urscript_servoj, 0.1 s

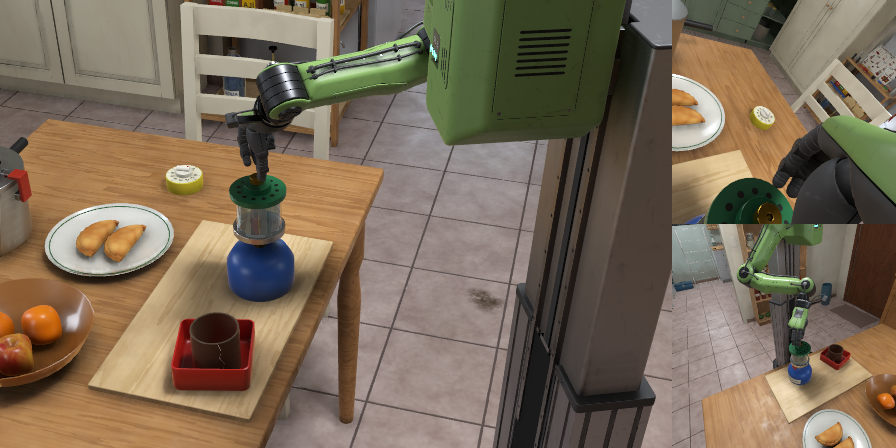R joints -21 42 118 -94 94, 318 -433 264, 0 -4 -100, 22 -97 4, 36, tips 14 21 125, 24 72 125, 6 72 125, -10 41 65. Torso joints 939. Base. Camera 395 953 1086, -13 -82 -56, -99 15 1
servoj([-0.3746, 0.7411, 2.0600, -1.6407, 1.6420])
rq_move(160)
set_thumb([0.014, 0.021, 0.125])
set_index([0.024, 0.072, 0.125])
set_middle([0.006, 0.072, 0.125])
set_ring([-0.010, 0.041, 0.065])
set_torso([0.939])
set_base([0.000, 0.000, 0.0000])

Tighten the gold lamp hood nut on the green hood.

servoj([-0.3812, 0.7429, 2.0611, -1.6239, 1.6324])
set_thumb([0.014, 0.021, 0.124])
set_index([0.024, 0.073, 0.125])
set_middle([0.006, 0.072, 0.126])
set_base([0.000, 0.000, 0.0005])
